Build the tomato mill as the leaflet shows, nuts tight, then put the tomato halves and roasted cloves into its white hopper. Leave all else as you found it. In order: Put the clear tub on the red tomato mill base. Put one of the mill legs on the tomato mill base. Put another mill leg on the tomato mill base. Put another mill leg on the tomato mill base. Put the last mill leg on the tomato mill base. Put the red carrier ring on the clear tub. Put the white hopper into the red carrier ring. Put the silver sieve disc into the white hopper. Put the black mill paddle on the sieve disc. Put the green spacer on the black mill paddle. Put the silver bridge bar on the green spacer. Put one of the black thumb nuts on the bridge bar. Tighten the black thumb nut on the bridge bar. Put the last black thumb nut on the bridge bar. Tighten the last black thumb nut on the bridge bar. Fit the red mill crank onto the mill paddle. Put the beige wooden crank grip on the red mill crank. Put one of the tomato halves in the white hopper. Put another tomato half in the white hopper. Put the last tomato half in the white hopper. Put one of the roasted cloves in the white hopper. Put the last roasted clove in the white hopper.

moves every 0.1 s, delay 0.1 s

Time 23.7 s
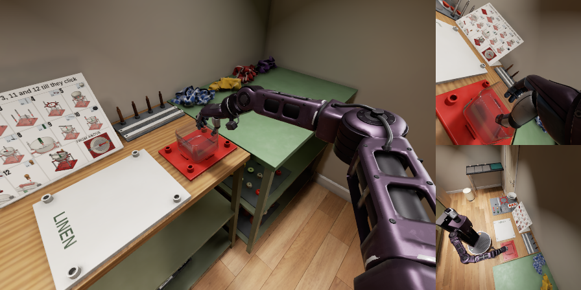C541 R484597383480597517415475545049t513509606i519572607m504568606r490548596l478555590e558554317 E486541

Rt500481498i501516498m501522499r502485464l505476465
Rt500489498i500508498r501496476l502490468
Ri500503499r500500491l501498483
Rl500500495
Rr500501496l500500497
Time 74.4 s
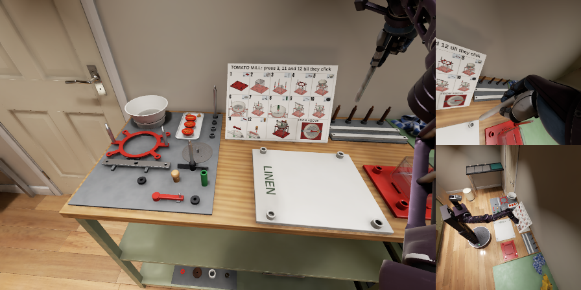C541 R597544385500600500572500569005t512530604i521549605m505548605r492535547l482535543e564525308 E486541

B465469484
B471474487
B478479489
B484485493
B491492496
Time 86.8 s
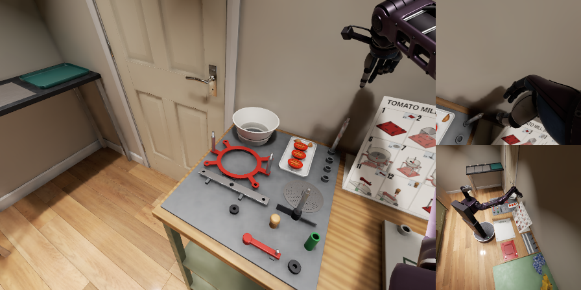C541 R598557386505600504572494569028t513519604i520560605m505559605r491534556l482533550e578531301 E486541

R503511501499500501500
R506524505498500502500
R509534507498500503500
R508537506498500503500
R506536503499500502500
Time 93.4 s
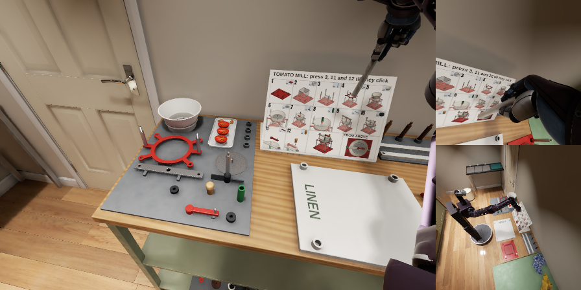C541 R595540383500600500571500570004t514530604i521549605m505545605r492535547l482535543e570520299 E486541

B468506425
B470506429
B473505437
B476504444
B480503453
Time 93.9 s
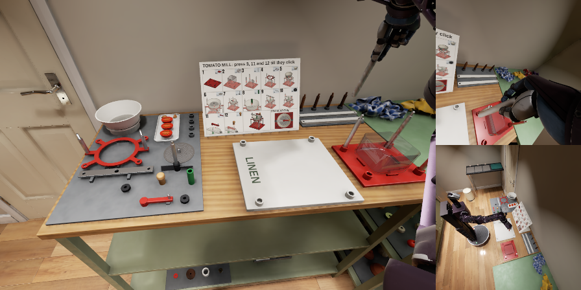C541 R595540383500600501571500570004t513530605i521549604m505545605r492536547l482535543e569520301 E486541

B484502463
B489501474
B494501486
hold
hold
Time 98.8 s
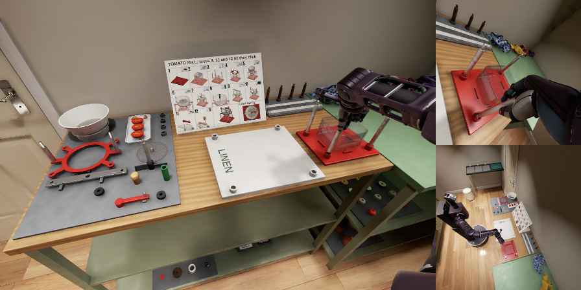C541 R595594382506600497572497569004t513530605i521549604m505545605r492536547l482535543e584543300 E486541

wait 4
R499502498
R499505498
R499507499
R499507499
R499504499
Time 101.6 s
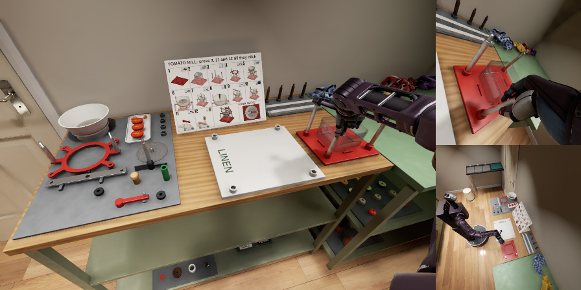C541 R594600382506600496572498569005t513529605i520550605m505545605r492536547l482535543e584546300 E486541

Rt500496500i501504500m500504500
Rt500490499i500511499m500513500r500500501l500500501
Rt500490499i500512500m500515500r500499504l501497503
Rt500493500i499506501m500511500r500499503l500499503
Rm501504500r500498505l501499505
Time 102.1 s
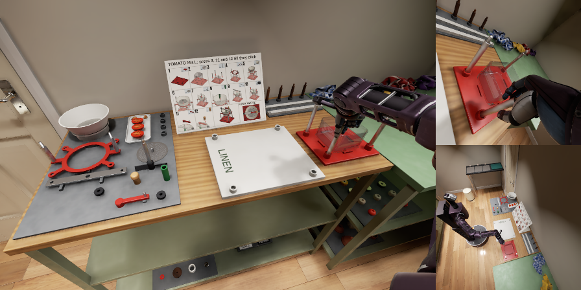C541 R595600382506600497572498569027t513520604i521561605m505559605r492535550l482534544e584545300 E486541

Ri499498500m501499500r500499504l500500504
Rt500501500r500499504
R499493498r500500502l500499502
R499481498r500500502l500500501
R499468499r500500501
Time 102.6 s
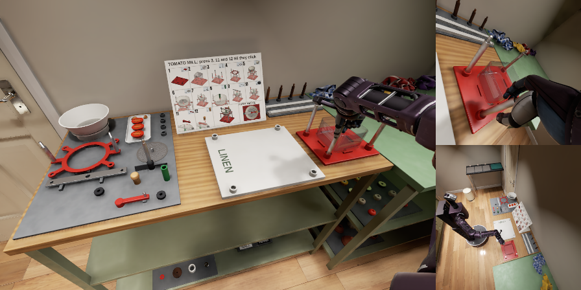C541 R595598382507600496572498569028t513519605i520559605m506560605r492534555l482533549e584544300 E486541

R499457499e498483498
R493460499500496500500
R481472500501491500500
R472486501501486500500
R466497501501483501500
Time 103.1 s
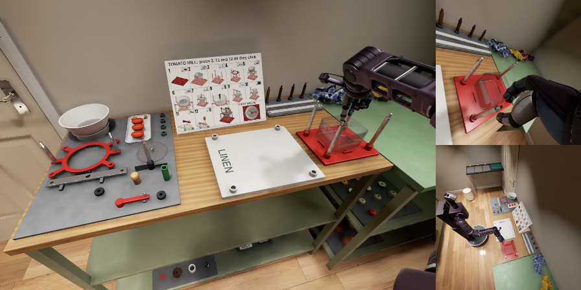C541 R590581383507600498566497576028t513519605i520560605m506560605r492534555l482533550e585538298 E486541

R464503501501482501500
R463504501501481501500
R463505501501481501500e500499499
R462505501501481501500
R463504501501481502500
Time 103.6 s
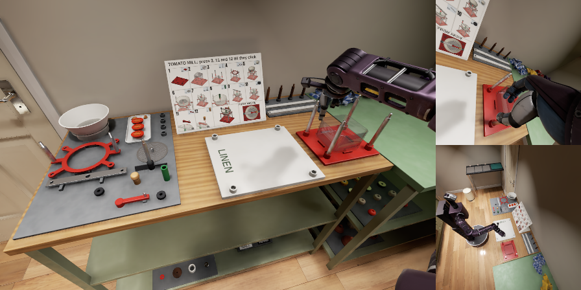C541 R573583384506600501540496592028t513519605i520560605m506560605r492534555l482533550e585539298 E486541

R463505501501482502500
R464505501501482501500
R463505501501481501500
R463504501501481501500
R463505500501481501500
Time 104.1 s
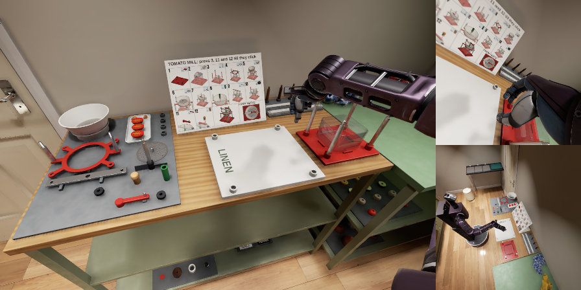C541 R551586385502600505503495600028t513519605i520560605m506560605r492534555l482533550e582540301 E486541

R463504501501481502500e491500508
R464504501501482502500e490499508
R464505501501482501500
R464505501501482501500
R463504501502481501500
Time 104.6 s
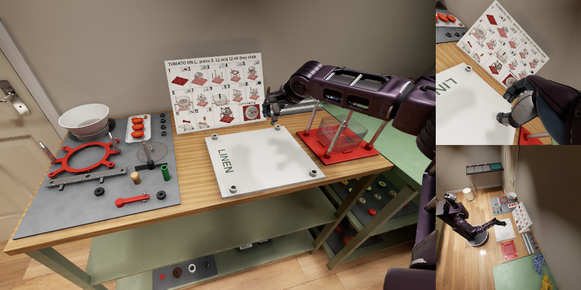C541 R532589386499600506469494595028t513519605i520560605m506560605r492534555l482533550e576541306 E486541

R463505501502481501500
R464505501501481502500
R464504501501482502500
R463504501501482501500
R463505501501481501500
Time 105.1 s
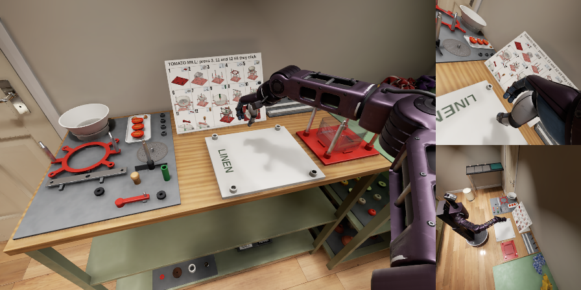C541 R513591387494600507439491578028t513519605i520560605m506560605r492534555l482533550e567546313 E486541

R463505501501481501500
R464505501502482501500e473509512
R469504501502484501500
R475502500501487501500
R485501499500492501500
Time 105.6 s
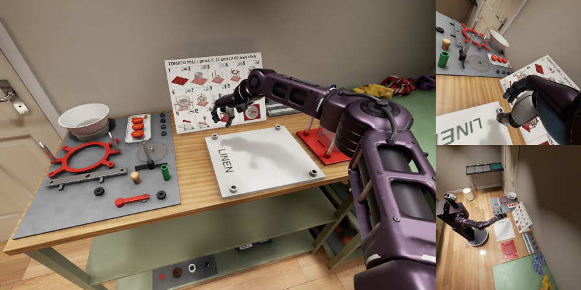C541 R496593388490599507418488557028t513519605i520560605m506560605r492534555l482533550e555550318 E486541

R493500499
hold
hold
hold
B502497506
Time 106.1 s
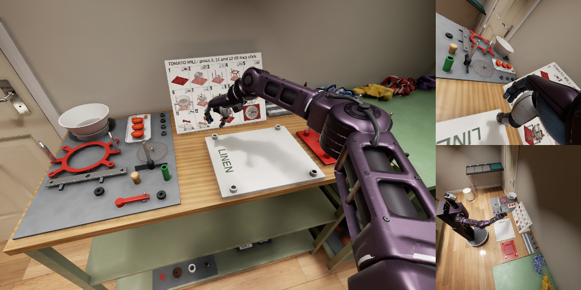C541 R492594388489599506415488551028t513519605i520560605m506560605r492534555l482533550e552552319 E486541

B504492516
B507487528
B510482539
B514478549
B516474558
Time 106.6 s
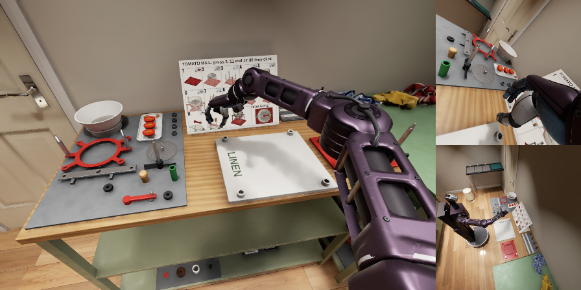C541 R492594389489599506415487551028t513519605i520560605m506560605r492534555l482533550e552552319 E486541

B519470566
B520467571
B521465575
B522465578
B523464580
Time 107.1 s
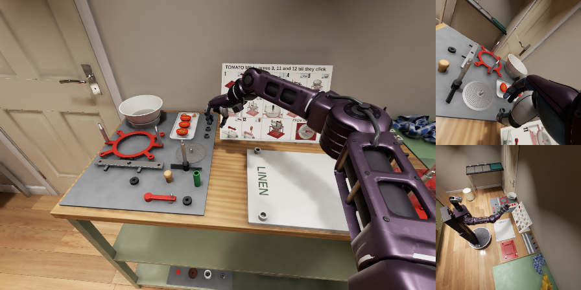C541 R492594389489599506415488551028t513519605i520560605m506560605r492534555l482533550e551552319 E486541

B523464580
B522466576
B520469570
B518471564
B515474557
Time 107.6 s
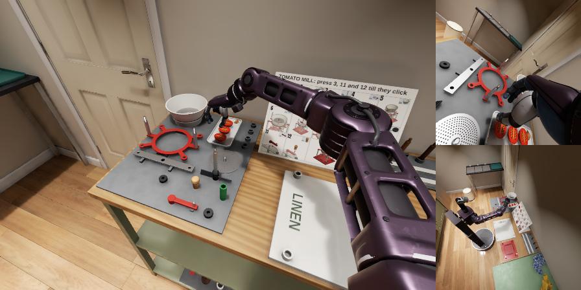C541 R492594388489599506415488551028t513519605i520560605m506560605r492534555l482533550e551552319 E486541

B513478548
B510482538
B507488526
B504493515
hold
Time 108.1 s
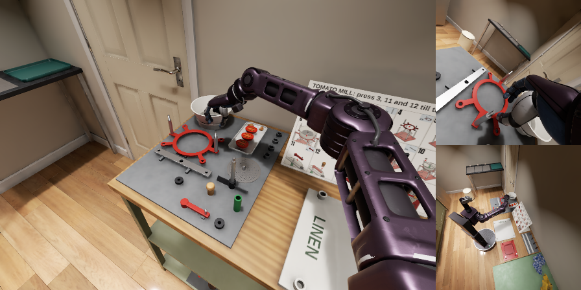C541 R492594388489599506415488551028t513519605i520560605m506560605r492534555l482533550e551551318 E486541

hold
hold
hold
hold
hold
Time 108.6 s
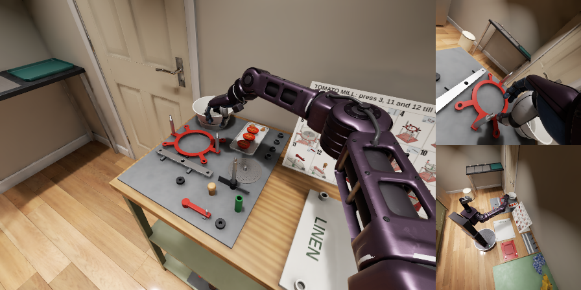C541 R492594388489599506415488551028t513519605i520560605m506560605r492534555l482533550e552552319 E486541

hold
R501506497
R503511496
R502509497
R500503498
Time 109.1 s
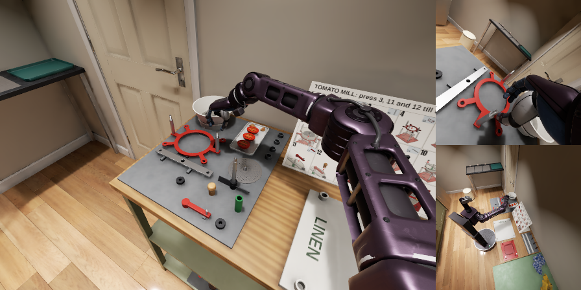C541 R493597388489599506415488551028t513519605i520560605m506560605r492534555l482533550e553553319 E486541

hold
hold
hold
R500513498
R500528498
R500538499
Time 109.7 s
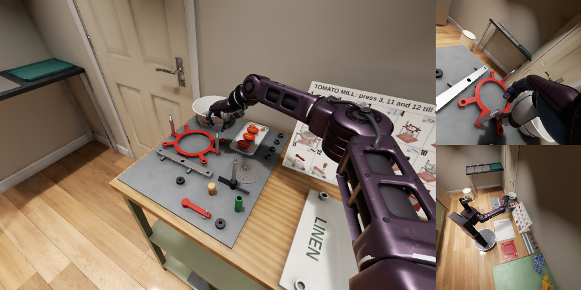C541 R493602387489599506415488551028t513519605i520560605m506560605r492534555l482533550e553557319 E486541

R500540499
R499534499
R499526499
R499515499
Re499499500
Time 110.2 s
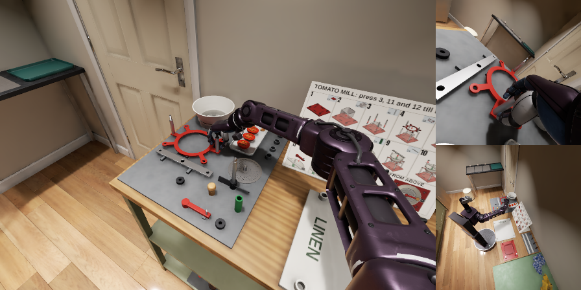C541 R493619388489599506415488551028t513519605i520560605m506560605r492534555l482533550e551566318 E486541

R500501498
hold
hold
Rt500505500i500496500m500495500
R499499499
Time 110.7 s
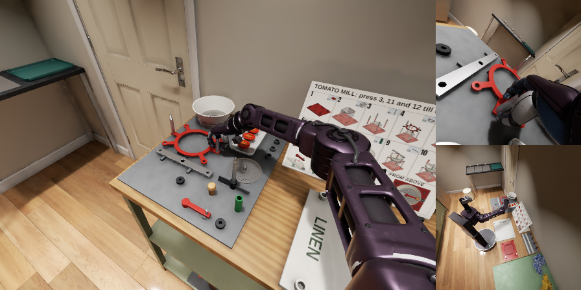C541 R493620388489599506415488551028t513519605i520559605m506560605r492534555l482533550e551565319 E486541

Rt500505500i500496500m500495500
Rt500505500i500496500m500495500
Rt500504500i500496500m500495500
Rt500505500i500496500m500495500
Rt499500500i500496500m500495500
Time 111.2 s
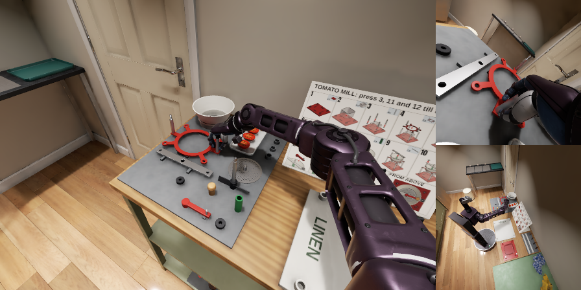C541 R493620388489599506415488551013t513526605i520553605m506551605r492534555l482533550e551565319 E486541

Ri500496500m500495500
Rt500499499i500496500m500495500
Ri500495500m500500499
Ri500495500m500501499
Ri500495500
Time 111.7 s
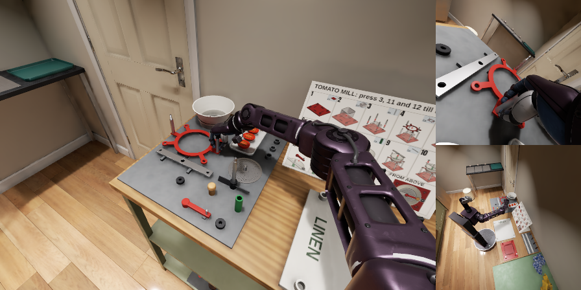C541 R493620388489599506415488551010t513525604i520547606m506548605r492534555l482533550e551565319 E486541

Rt500506499i499498499m499495499
Rt501512497i498496497m499492498r500500497l501500498
R500499499501500500500t501509498i499498498m500494499
R500498498502500503500t501509498i499496498m500495498
R501496498504500506500t501511497i499495498m500495497r500500498l500500498
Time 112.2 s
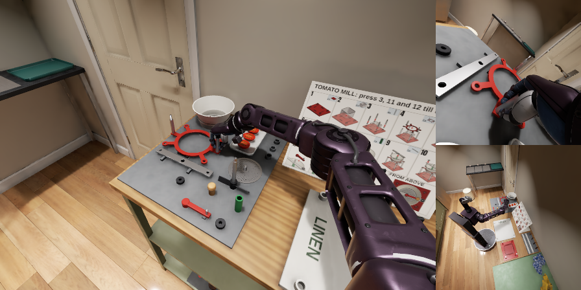C541 R493620388489599507415487551007t513526604i520547605m505546606r492534553l482533548e552565318 E486541

R501495498506500509500m499494497r500500498
R501493498506501510500r500500498l500500498
R500488498505500509500r500500498l500501498
R500483498504500507500i499494498m500493496r500500498
R500481498
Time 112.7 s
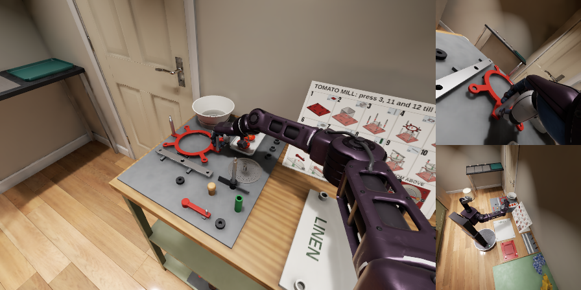C541 R493616387474595515418470549007t513527604i520547605m505547606r492534550l482534545e559568315 E486541

R499481498t501514495r500501498l500501498
R499485498501500501500t501516494m500493496
Rt501518494m499492496
Rt501519494i498494498r499501499
hold
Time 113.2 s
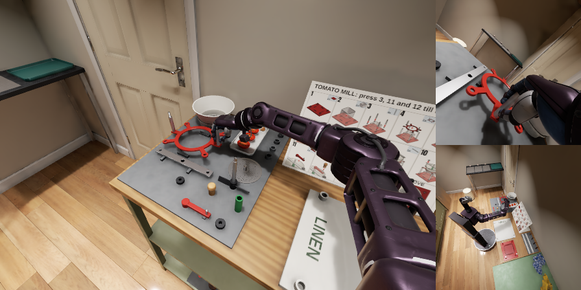C541 R494610387473595516419468549008t512525604i520546605m505546605r492535548l482535543e560566315 E486541

R499498498501500502500
hold
hold
R499489499
R499479499
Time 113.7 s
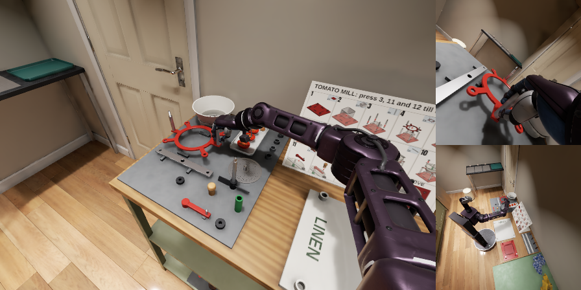C541 R493610387472595516419467549007t512526604i519546605m504546605r491535548l482535543e561565315 E486541

R499468498
R500463497i499495498m500491495r500501499
R500461497e504477501
R500464496e504478499
R501470495e505486499
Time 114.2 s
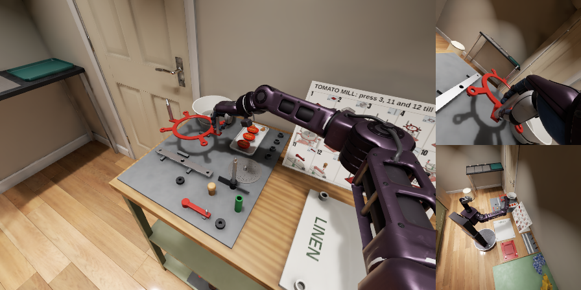C541 R494593387472595517419467549007t512526604i520546605m504546605r491536547l482535543e563555315 E486541

R501477493
R502481491
R503481489501500502500
R504481486
R504480484502500502500
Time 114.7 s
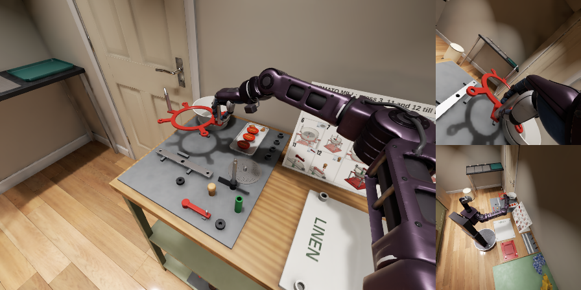C541 R495583383471594517420467549007t512526604i520546605m504546605r491536547l482535543e568551312 E486541

R504482483
R505484482501500502500
R506487481
R506490480501500502500e516492488
R506493479501500502500e516495488
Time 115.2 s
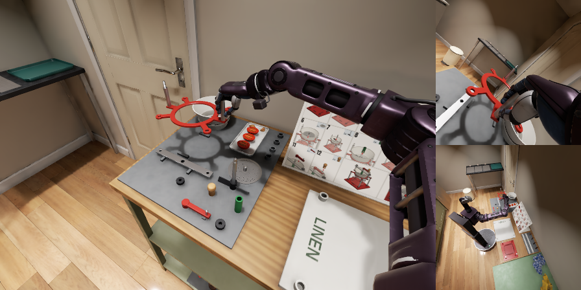C541 R498576376470594518420465549007t512526604i520546605m504546605r491536547l482535543e574548308 E486541

R506496479501500502500
R506498479501500502500
R506499479501500502500
R506498479501500502500
R505498480501500502500
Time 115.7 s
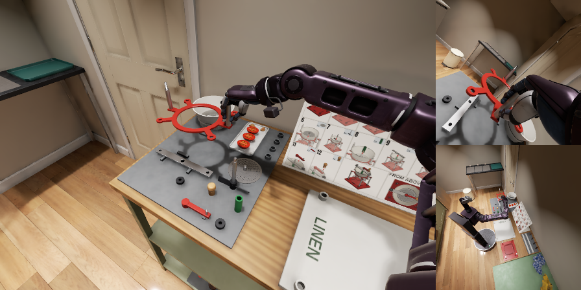C541 R502574364468593519421463549007t512526604i520546605m504546605r491536547l482535543e584546300 E486541

R505499480t500518493i499496498m500490494
R506499480501500502500
R506498481
R505498482501500502500
R504498483
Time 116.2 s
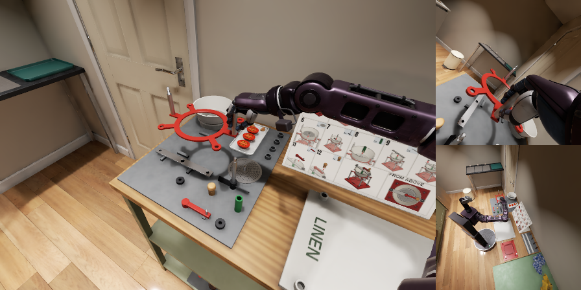C541 R505574355467592521422461549007t512526604i520546604m504546605r491536547l482535543e591548294 E486541

R503499485500500502500
R503499488
R502499490i499497499
R501498491501500501500
R501498493
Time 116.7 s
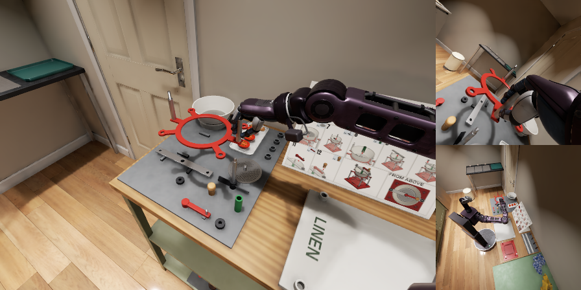C541 R507574349466592520423460549007t512526604i520546604m504546605r491536547l482535543e593548290 E486541

R501498495
hold
R499499498
hold
hold
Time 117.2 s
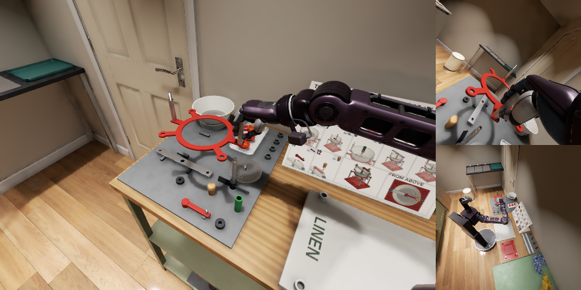C541 R508574347466592521423460549007t512526604i520546605m504546605r491536547l482535543e595549289 E486541

hold
R498498499
R496498499 B499499498
R494498500501499501500 B499499497
R493498500e496495504 B498498495
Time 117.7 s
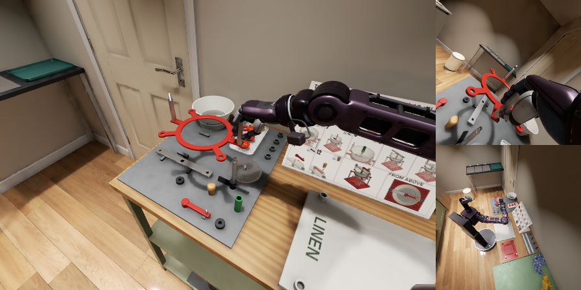C541 R507574347466592520422460549007t512526604i520546605m504546605r491536547l482535543e594549290 E486541

R490498501501499501500 B497497493
R487498501501498501500 B496496491
R485499501501498501500m500489493 B496496490
R482499502501498501500 B496495489
R480498503501497501500 B495494487
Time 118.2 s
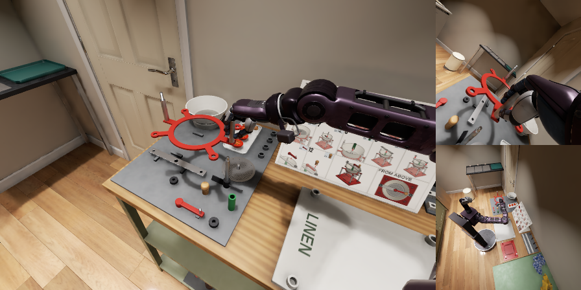C541 R500574349465592520421460546007t512526604i520546605m505546605r491536547l482535543e590546295 E486541

R478498503501497502500 B494493485
R477498503501497502500 B493493484
R475498503501497501500 B493493483
R472498502500496501500 B493492482
R470498502500496501500 B492491480
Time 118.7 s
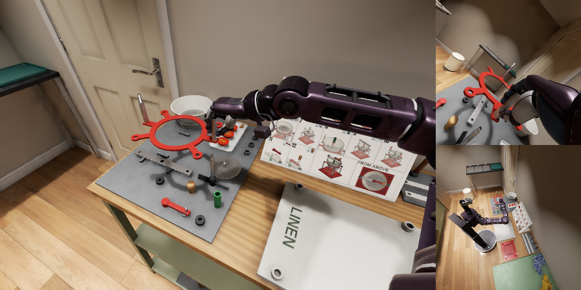C541 R488574351464592518419460542008t512526604i520546605m506546605r491536547l482535543e581545303 E486541

R470498503501496501500 B491491479
R469498502501496501500e475495516 B491491478
R467498501501496502500 B491491478
R466498501501495502500 B491490478
R465499501501495501500 B490490477
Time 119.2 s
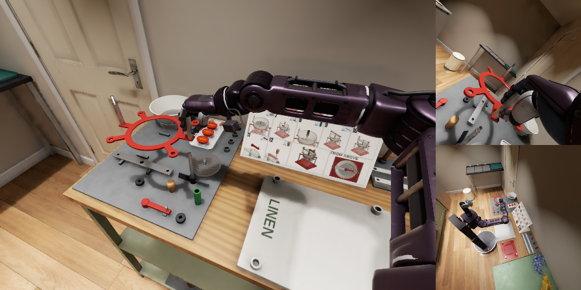C541 R472574353462591514416460535008t512526604i520546605m506546605r491536547l482535543e568543311 E486541

R465498500501495501500 B490490476
R464498499501496501500 B490490475
R463498499501496502500e468498511 B490489475
R463498499501495502500e467501510 B490489475
R463498498501495501500 B490489475
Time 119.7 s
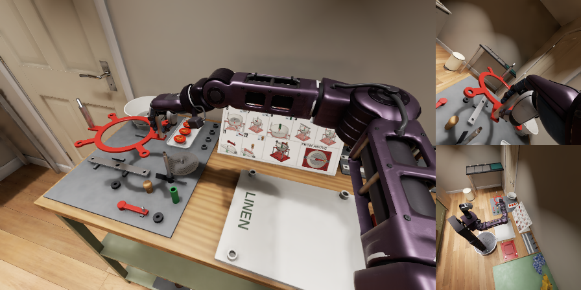C541 R453574353461591511413460527008t512526604i520546605m506546605r491536547l482535543e552543318 E486541

R463499496500495501500t501519493 B490489475
R464498496500495502500 B490490476
R465498496501495502500 B490490476
R465498495501496501500 B490490476
R467498494501496501500 B491490477
